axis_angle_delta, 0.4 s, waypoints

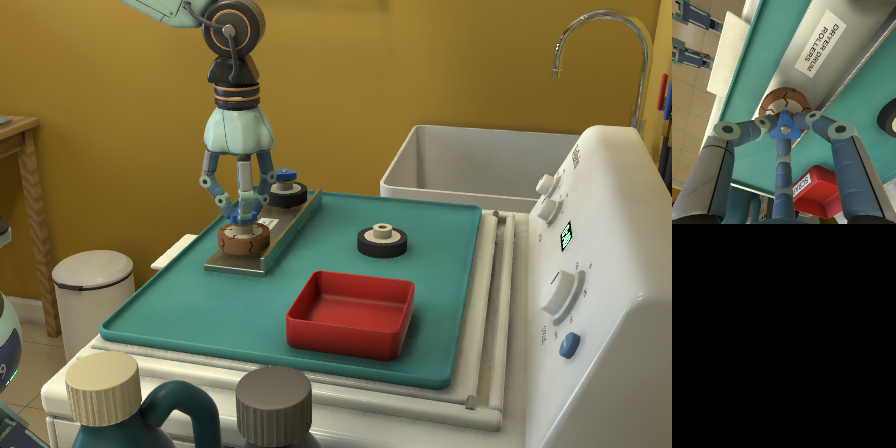R 425 82 1011, -1 0 -100, 100 -2 -1, 21, tips 0 -17 146, 17 10 146, -16 9 146. Base. Camera 769 -815 1379, -21 90 -38, 97 23 1

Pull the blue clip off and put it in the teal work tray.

position: 0.0 0.1 0.4; gripper: 2.1; thumb: 0.0 2.9 -2.0; index: -3.7 -2.1 -3.1; middle: 3.6 -2.0 -3.1
base: 0.0 0.0 0.0
